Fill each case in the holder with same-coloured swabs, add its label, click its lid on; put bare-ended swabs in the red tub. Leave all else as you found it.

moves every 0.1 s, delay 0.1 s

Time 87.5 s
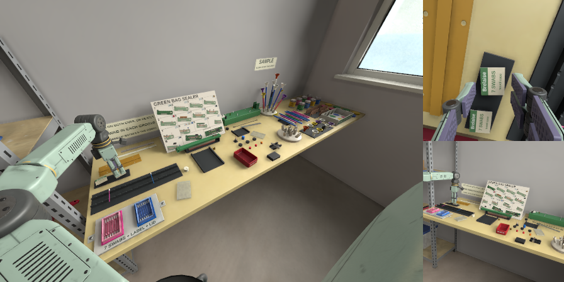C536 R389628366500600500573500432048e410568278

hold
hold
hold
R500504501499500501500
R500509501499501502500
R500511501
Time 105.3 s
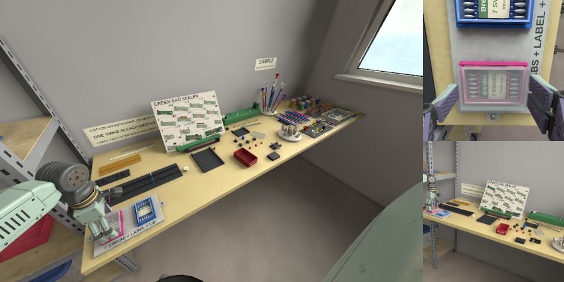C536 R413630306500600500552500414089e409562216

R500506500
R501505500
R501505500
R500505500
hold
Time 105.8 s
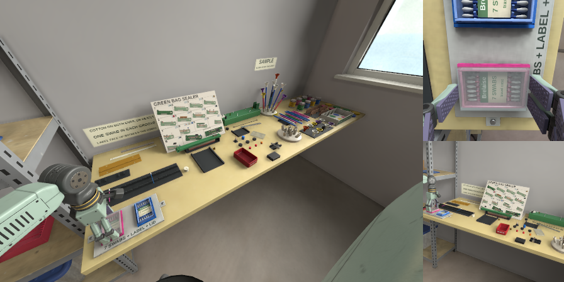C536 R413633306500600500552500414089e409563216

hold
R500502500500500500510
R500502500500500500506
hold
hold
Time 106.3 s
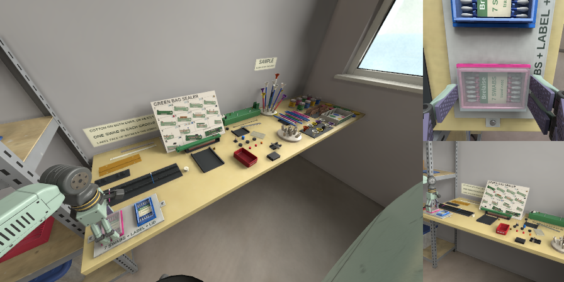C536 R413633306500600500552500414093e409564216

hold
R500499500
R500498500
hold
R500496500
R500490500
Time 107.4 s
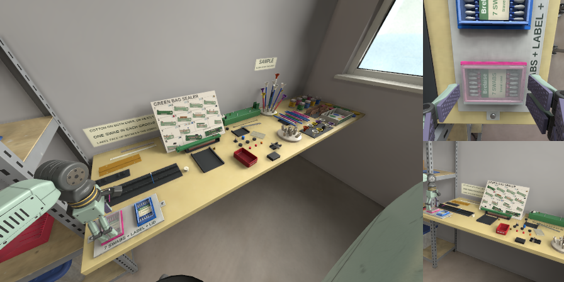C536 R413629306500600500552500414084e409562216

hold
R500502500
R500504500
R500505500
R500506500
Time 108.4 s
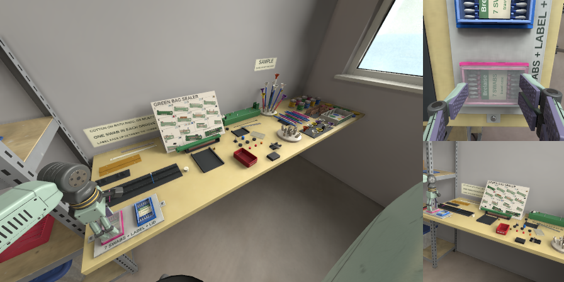C536 R413631307500600500552501414070e408563217

hold
hold
hold
hold
R500506500500500500510
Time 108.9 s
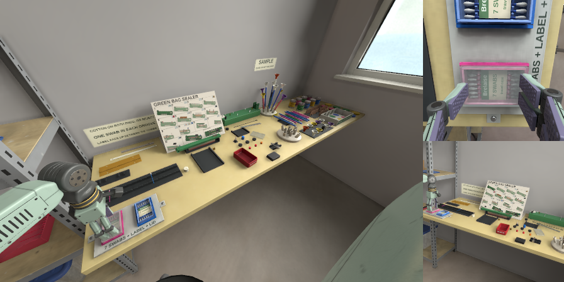C536 R412631307499600500552500414070e408563217

R500497500
R501489500
R503482502
R511480514
R519481527500500499491
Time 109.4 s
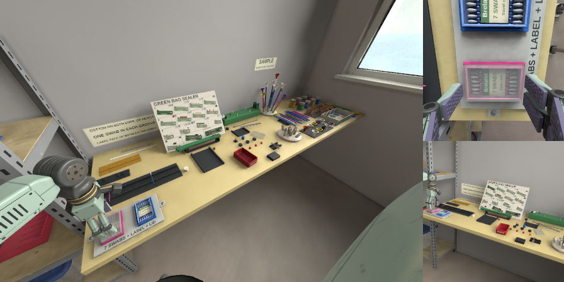C536 R414626307499600500552500414081e409560217

R524484533
R525488533
R521492527
R513496518
R506498509
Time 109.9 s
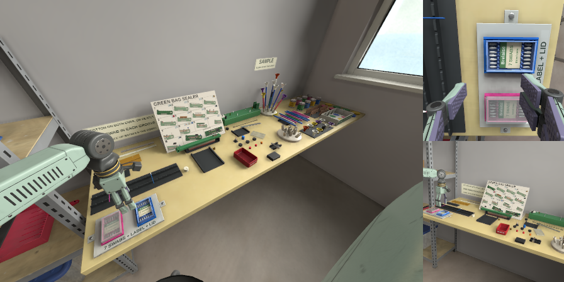C537 R426619323500600499552499414072e407555234

hold
hold
hold
B501497500
B503491500
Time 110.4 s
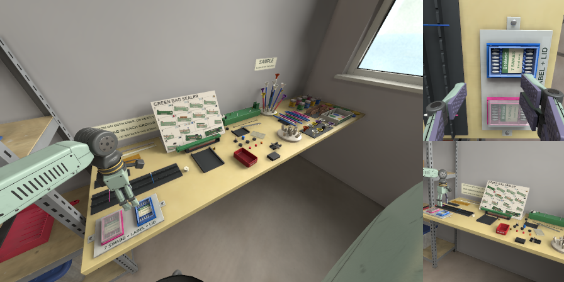C536 R427618324500600500552500414072e407555236

R501500500 B506485500
B509479500
B511474500
B512469500
B513466500
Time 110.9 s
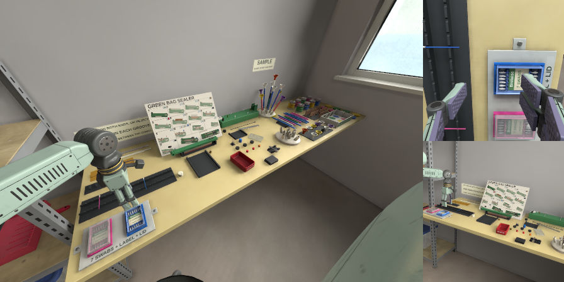C536 R427618324500600500552500414072e406555234

B515463500
B516461500
B517460500
B517459500
B517459501
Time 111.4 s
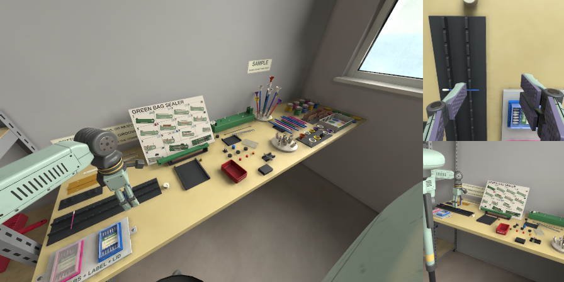C536 R427618324500600500552500414072e406555234

B516460500
B515463500
B514466500
B512469500
B510474500
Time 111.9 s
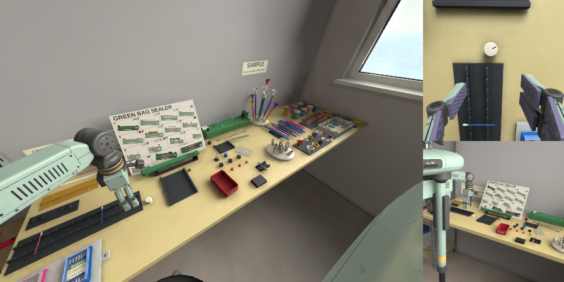C537 R427618324500600500552500414072e406554234

B508479500
B506485500
B504491500
hold
hold
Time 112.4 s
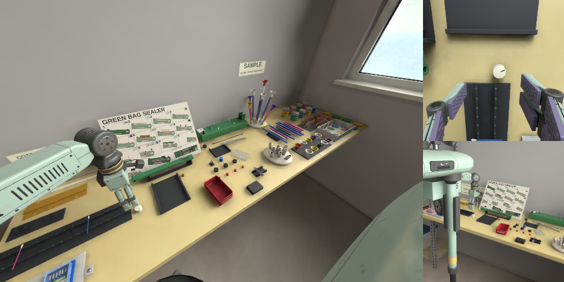C537 R427618324500600500552500414072e407554236

hold
hold
R500499500500500500497
R501492501500501500500
R505483504500502500500
R516475511500505500500
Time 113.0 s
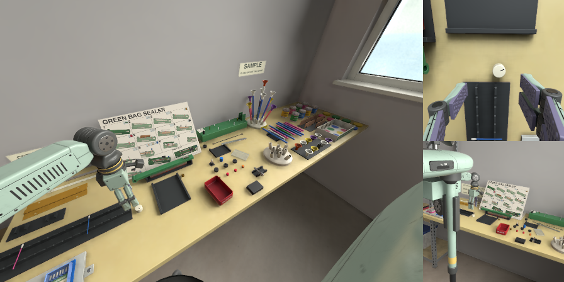C536 R427617324500600500551500414069e407554236

R528471519500509500500e501495527
R537474526500511500500e499503539
R542480529500512500500e502500545
R545488531500512500500
R546494532500511500500
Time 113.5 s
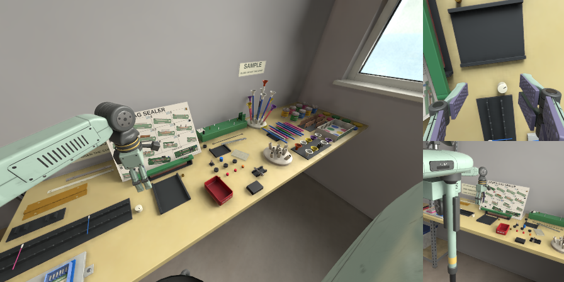C536 R442604335500600500537500407069e408552252

R546499532500511500500
R546499532500511500500
R546500531501511500500
R545500531501511500500
R545500531501511500500
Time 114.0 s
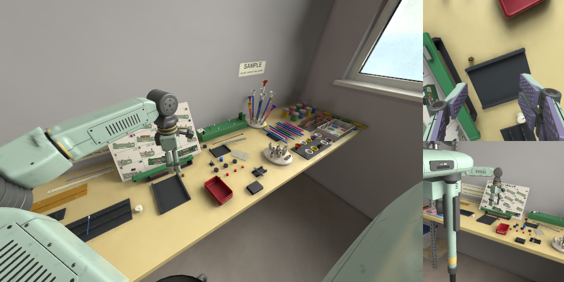C536 R468602352500600499516499401069e417549279

R546500532500511499500
R545500531500511499500
R546501532501512500500
R545500532501511500500
R547500533501511500500
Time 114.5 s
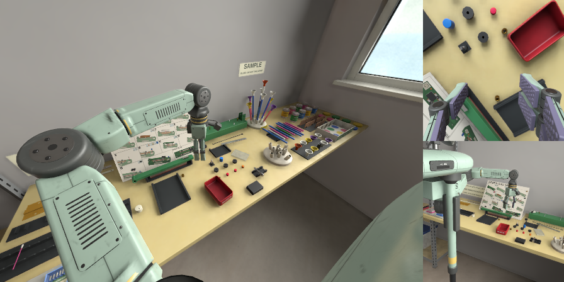C536 R492602369500600499495499400069e433550303

R546500532501511500500
R545500531501511499500
R545501532501511499500
R544504532501511500500
R544510531501512500500
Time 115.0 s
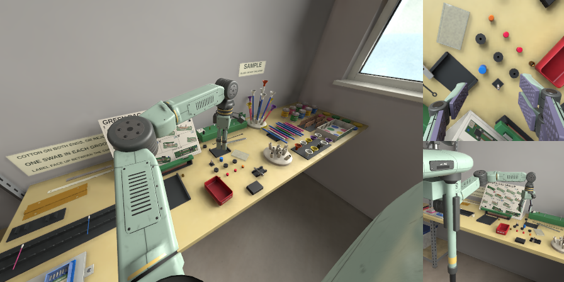C536 R518602387500600499474499403069e458554321

R541518529501512500500e551511517
R537528527502511500500e546515513
R531534524502510500500e540521511
R523534517501509499500e528521508
R513529511501507499500
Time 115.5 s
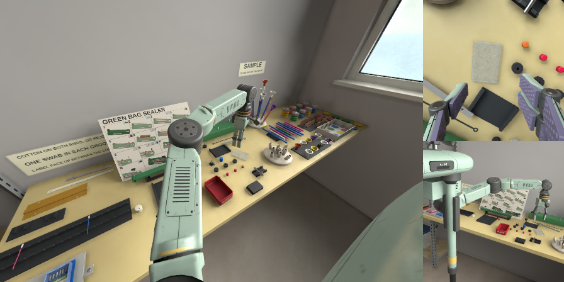C536 R540614402499600499454499411069e486562331

R505518506501504500500
R501509502501502500500
hold
R499501500
hold
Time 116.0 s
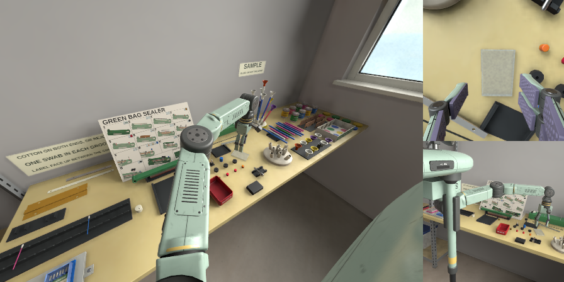C536 R544622405500600500447500415069e490567332

hold
R500507499
R500515497
R500524495500501500500
R501527495
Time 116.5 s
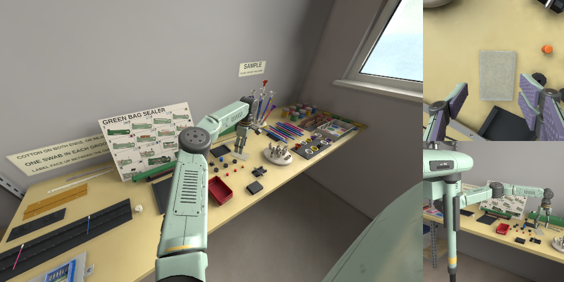C536 R544627404500600500447500415069e489568332

R501523497
R500516498500500500487
R500508500
R500503500
R500501500
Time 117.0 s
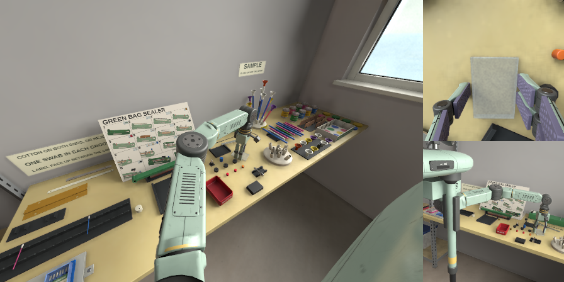C536 R544636403500600500447500415059e486573333

R500501500500500500495
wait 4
R500500500
R500498500
R500490500
R500480500
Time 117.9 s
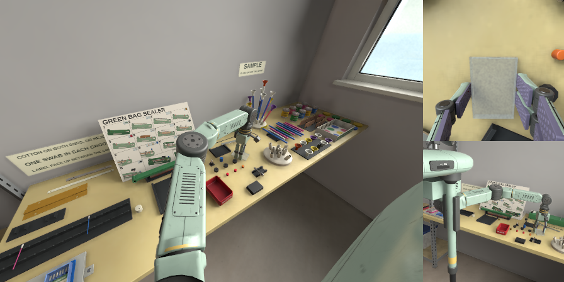C536 R544636403500600500447500415059e486572333

R499466499500502500500
R496455497499503500500
R488450489499503500500
R480455481500503500500
R471463475500503500500
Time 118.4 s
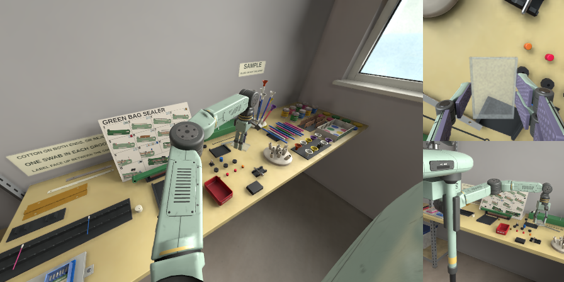C536 R540614399500600500443500418059e484563331

R466471470499504500500
R461481465499504500500
R459490463499503500500
R458496462498503500500
R458499461498503500500
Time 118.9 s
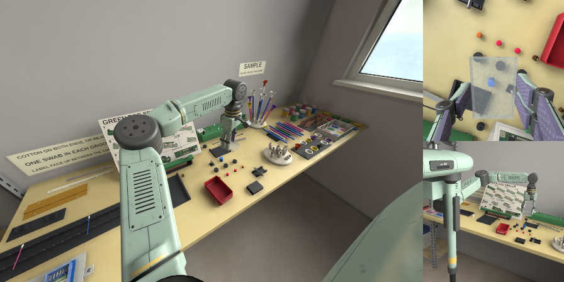C536 R521602382500600501438501422059e458553321

R457501461499503500500
R457501461499503500500e456496464
R457501461498503500500
R457501461498504500500
R458501462499504500500
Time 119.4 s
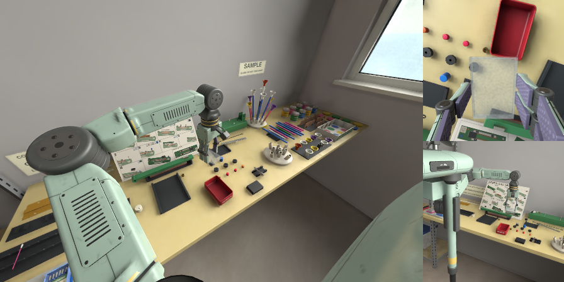C536 R498602361500600501433501425059e433550302

R459501462499503500500
R458500462499503500500
R457500461499503500500
R457501461499503500500
R458501462499503500500
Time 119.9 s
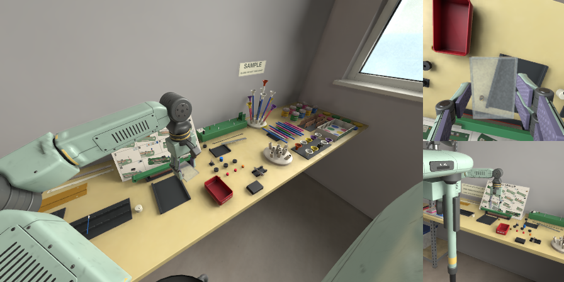C536 R475602340500600501429501430059e415553278

R458501462499503500500
R457501461499504500500
R458500461499504500500e492503440
R458500462499503500500e499494436
R458500461499503500500e502501438
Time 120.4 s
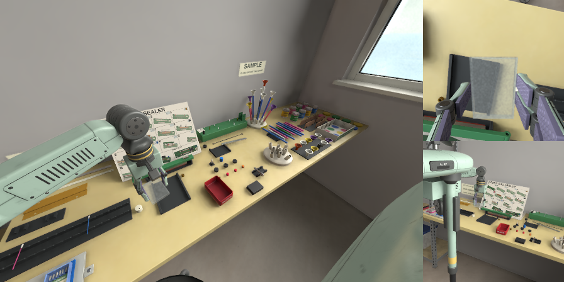C537 R452602319500600500424500435059e406559247

R457501462500503500500e508500439
R457501462500503501500e512499441
R459500462499503501500e517494445
R459500462499503500500e518500451
R458500462499503500500e520500454
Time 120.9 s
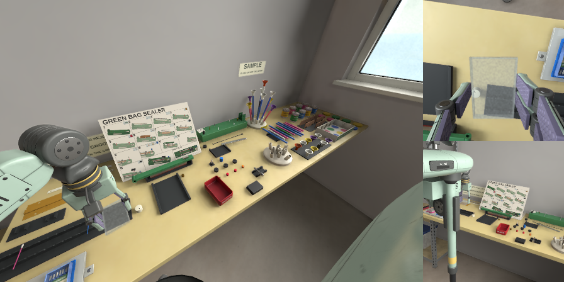C536 R429602299500600500421500439059e411558214

R458503462500504500500e522500458
R459508463500504501500e519507464
R461519465500503501500e514519470
R465529469499503501500
R471538475499503501500
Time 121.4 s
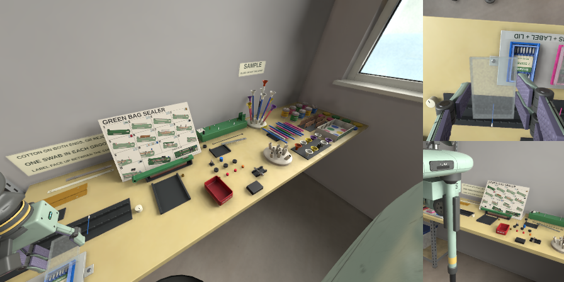C536 R407608279501600500417501444059e421563192

R477542480500503501500
R485539487500503500500
R492532493500502500500
R497521498500501501500
R500509500500501501500
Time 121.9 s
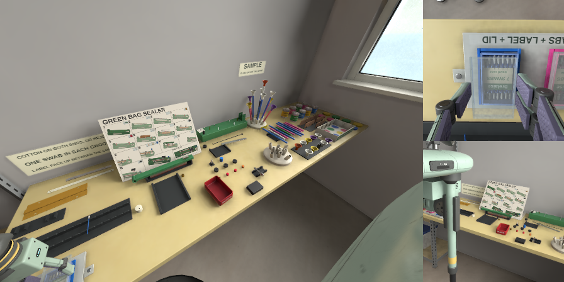C536 R398628270501600500414501449059e424577185

R500503500
R500501500
hold
hold
R498501497
R497502494
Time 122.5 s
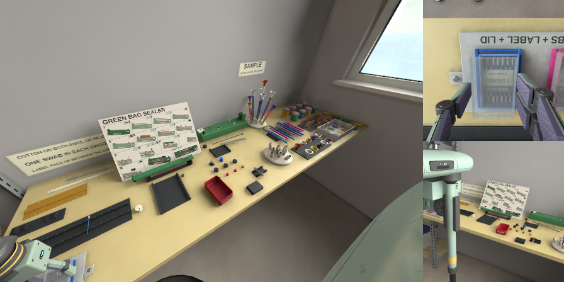C536 R398629270500600500414500449059e424578184

R498503495
R499503498
R500504500
R500504501
R500504501
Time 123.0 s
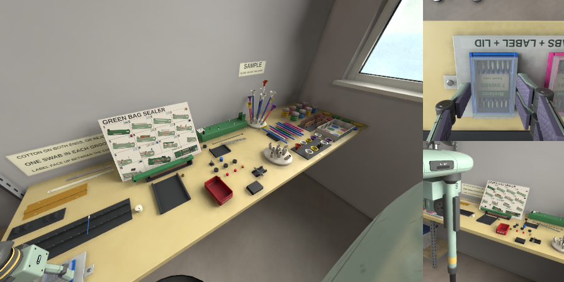C536 R397631269500600500414500449059e425579183

R500504500
R500503500
hold
hold
R500503500500500500510
R500503500500500500506
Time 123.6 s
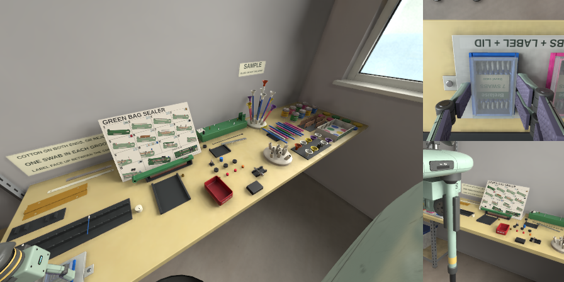C536 R397632269500600500414500449059e425579183

hold
hold
R500499500
hold
R500498500
R500498500
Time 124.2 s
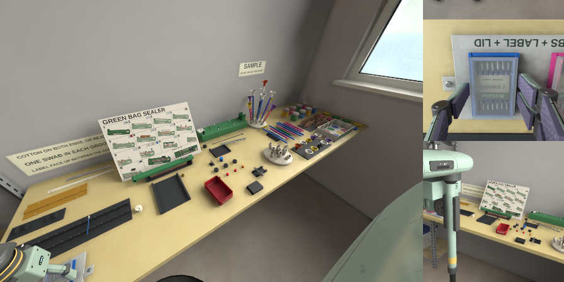C536 R397632269500600500414500449065e425580183

R500496500
R500492500
R500491500500500500473
R500494500
hold
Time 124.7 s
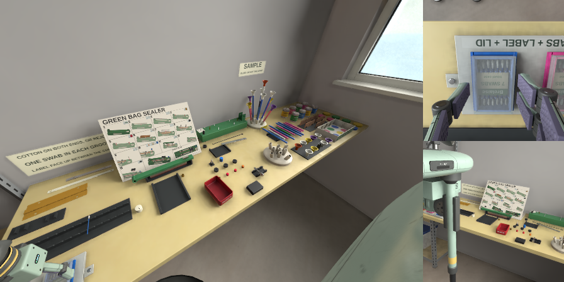C536 R397629269500600500414500449062e425578183

hold
hold
R500501500
R500503500
R500504500
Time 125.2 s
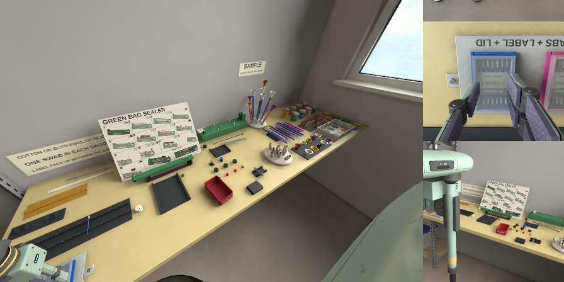C536 R397629269500600500414500449038e425578183

R500505500
R500506500
R500509500
R500511500
R500513500
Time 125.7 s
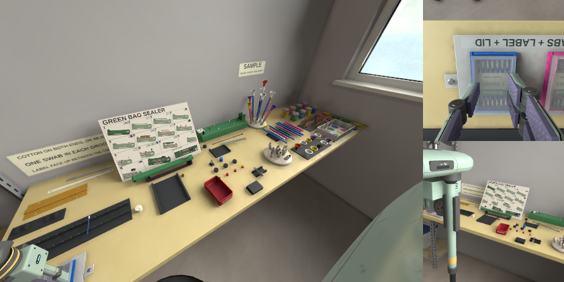C536 R397630269499600500414500449038e425579183

R500515501
R500516501
hold
hold
R500506500500500499503
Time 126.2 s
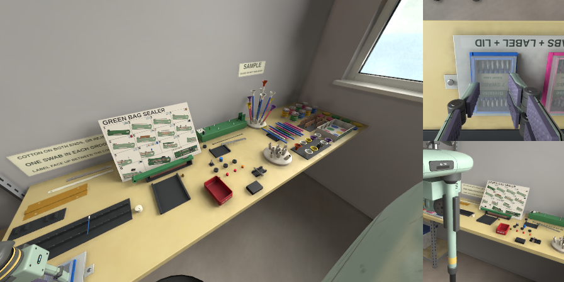C536 R396631269499600500414499449039e425579184

R500498501
R499494507501500500500
R498492515502500501468
R495494528504500503500
R493497541507500504500
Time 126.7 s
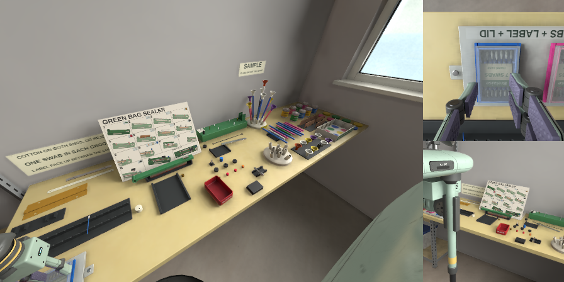C536 R396628273499600502414500449041e423577185

R492499551508501505500
R492500552508501505500
R493500551508500505500
R493500548508500505500
R494503535506500503500
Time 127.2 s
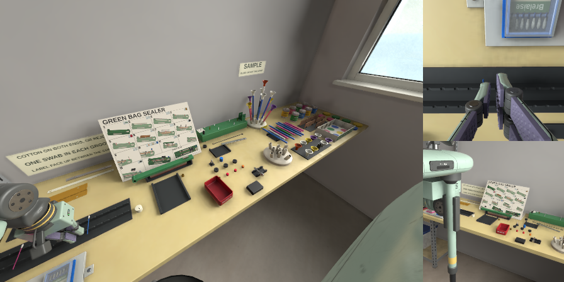C536 R392627300490598516414500450008e413579200

R496506521504500502500
R499505509
R500501503
hold
R500500500501500500500
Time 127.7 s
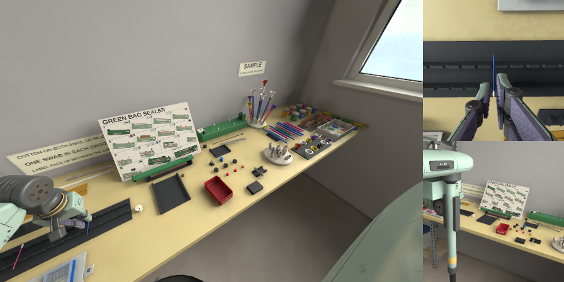C536 R391629308488597520413500450008e410580207

hold
R500501500
R500506500
R501511500
R501510500
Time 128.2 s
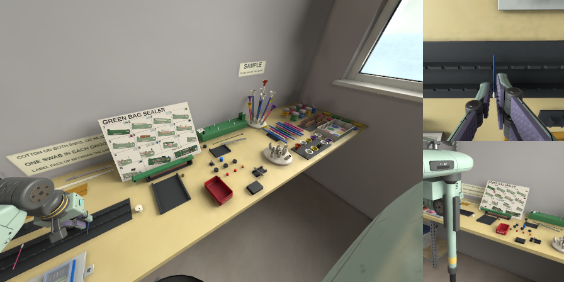C536 R391631308488597521413500450008e410581206

R500507500500500500492
R499504500
R500502500
R500502500
hold
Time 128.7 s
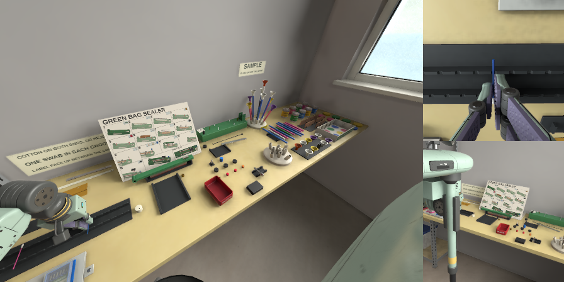C536 R391633308488597521413500450002e410583206

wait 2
R500501500
R500498500
R500491500
R500480500
R502466501
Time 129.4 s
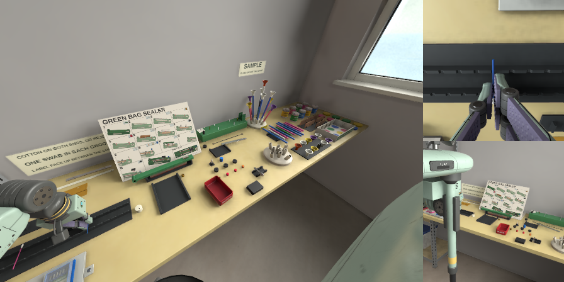C536 R391631308488597521413500450001e410582206

R506455502
R518453504499500500500
R530458506498500499500
R542467509
R548477511498500498500
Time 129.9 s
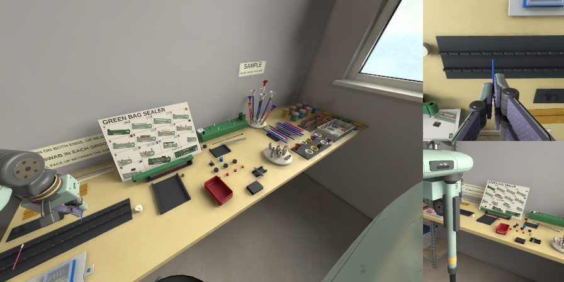C536 R399609310488597520414500450001e410569209

R553486512
R555494512498500498500
R556498512498500498500
R556500512498500498500
R556501512
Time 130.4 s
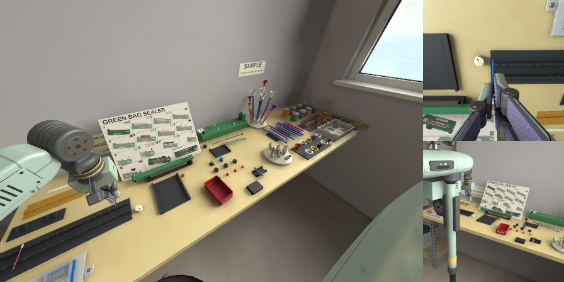C536 R427602316490598516414500450001e409559221

R555501512499500498500
R555500512498500498500
R555500512498500498500e500491548
R556500512e501499555
R555501512499500498500e506496555
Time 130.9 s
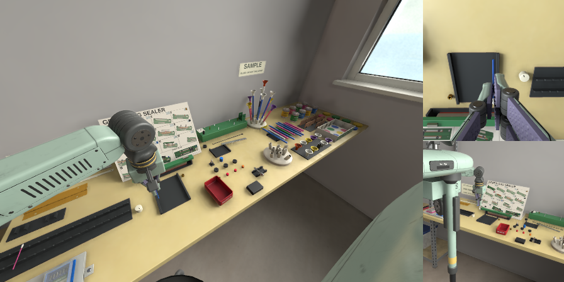C536 R458602322492599513414499449001e408550243

R555501512498500498500e510499560
R555500512e515498560
R555502512498500499500e520500561
R555505512498500498500e524504560
R554511512e528503555
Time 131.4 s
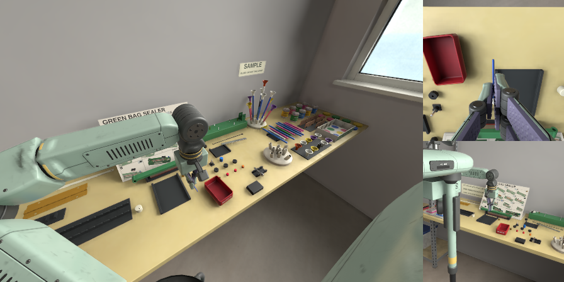C536 R488602329493599510414499449001e415549275

R549516511499500498500e528509550
R538519508e522518541
R525521506e515518528
R512516503500500499500
R504508501
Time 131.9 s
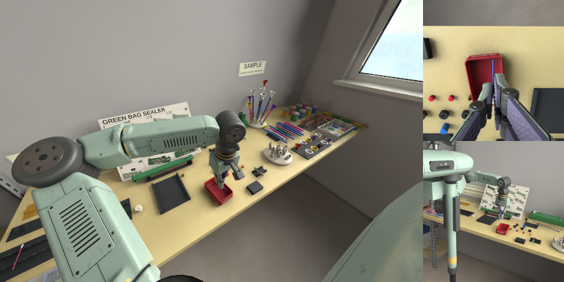C537 R511611334495600507414500449001e429554300

R500503500
hold
hold
hold
R496504506
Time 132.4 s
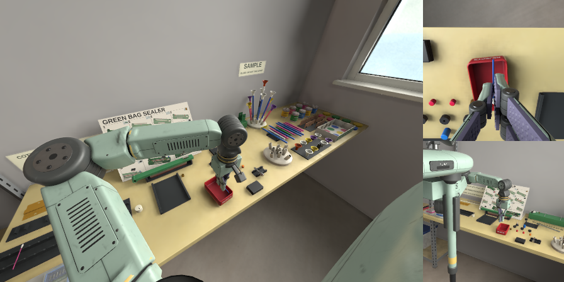C536 R512613334496600507414500449001e429556301

R492511513
R489521519
R488528520
R492534513
R497535504
